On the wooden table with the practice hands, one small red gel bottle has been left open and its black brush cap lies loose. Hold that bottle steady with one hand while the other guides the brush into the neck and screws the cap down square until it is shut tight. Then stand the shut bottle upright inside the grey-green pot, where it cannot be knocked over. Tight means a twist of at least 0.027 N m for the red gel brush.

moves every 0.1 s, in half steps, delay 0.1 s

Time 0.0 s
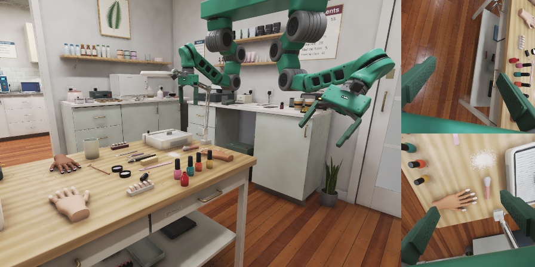C514 R482530543500600500430500571104e544502604 L583538407439577482438468572104e603498511

hold
B503504504
B512514513
B521525523
B525531527
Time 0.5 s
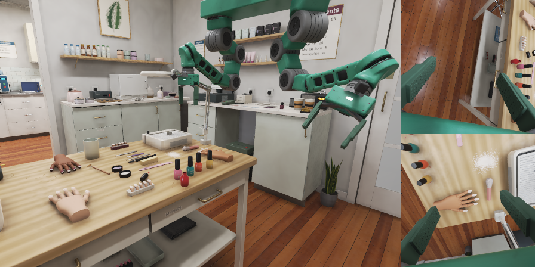C514 R482530537500600500428500570104e543503601 L587538404440578481436468570104e603498509

B521527524
B512515514
B509504511
B517499522
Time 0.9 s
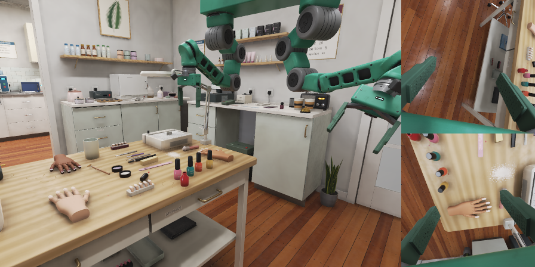C514 R484530518500600500424500565104e541502586 L597537392441577477432468567104e607498498

B531500539
B540502550
B540503550
B533502542
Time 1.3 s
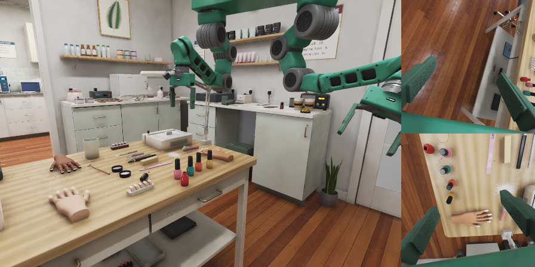C514 R476530498500600500417500556104e528503574 L603538386444577470425468558104e602498493

B519501523
hold
hold
hold
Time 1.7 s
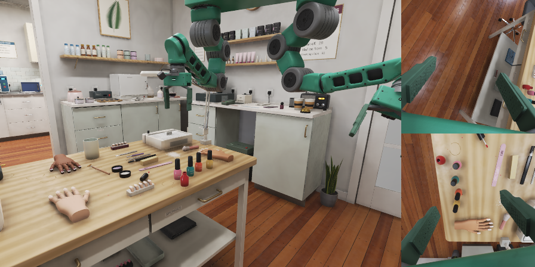C514 R474530487500600500414500551104e518502563 L607538383446577467422468553104e599498488

hold
hold
hold
R494508498502500501497 L479506509498506503500e496506512
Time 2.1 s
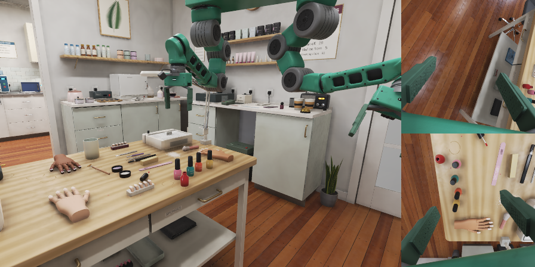C514 R474530488500600500414500551104e518502564 L607538384446577467422468554104e599498489

R484518491504498501490 L451506514490512508492
R471532482504496501500 L409492507475524512500
R461538472505494503483 L379472495458536514487
R457546467506494502500 L358474500454542517500
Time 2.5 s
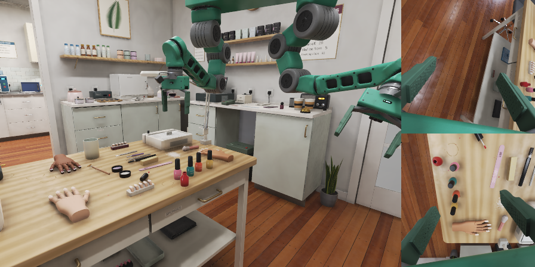C514 R470535486499600502413498550104e517504561 L595537385439571465430471565104e598499493

R457548467508494503479 L352490516460544518483
R458550473509494501500e476514458 L356516538472542519500
R460550474509492501490e478504462 L366534552482538519492
R460552474510492500500e476498461 L377552567490534518500
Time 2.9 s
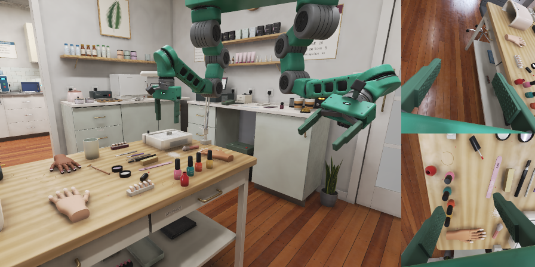C514 R462544480498600508411495546079e512510552 L567537389422555470454483587085e600501500

R461556475512492501493e473506459 L384562578496532517500
R462554474513492499500 L396568588500532514500
R466556476514490498493 L406572595501530513495
R466556476515490496500 L417576603505528511500
